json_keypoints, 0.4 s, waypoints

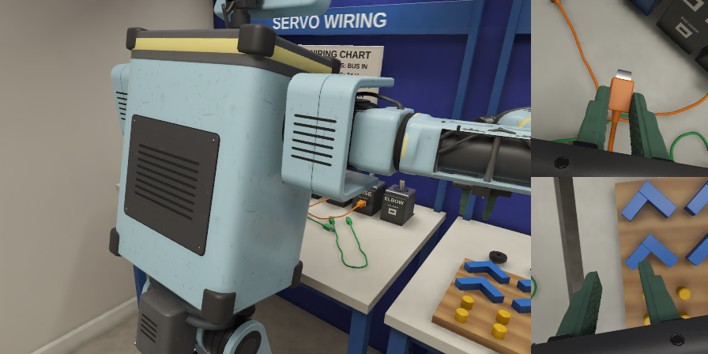R 394 -405 221, 30 5 -95, 14 -99 -1, 36. L 478 411 150, 45 26 -85, 50 -87 0, 20. Base. Camera -494 -508 566, 73 60 -34, 64 -77 2
{"right": {"points": [357.4, -411.1, 335.4, 389.9, -377.4, 221.3, 397.6, -433.2, 220.9]}, "left": {"points": [423.4, 380.0, 252.8, 487.6, 394.2, 150.5, 467.7, 428.5, 150.4]}, "base": [0.0, 0.0, 0.000]}

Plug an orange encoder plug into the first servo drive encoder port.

{"right": {"points": [357.8, -410.8, 335.9, 390.4, -377.2, 221.9, 398.1, -432.9, 221.6]}, "left": {"points": [502.7, 396.3, 176.2, 568.2, 386.4, 75.6, 567.9, 406.4, 75.5]}, "base": [0.2, 0.0, 0.000]}
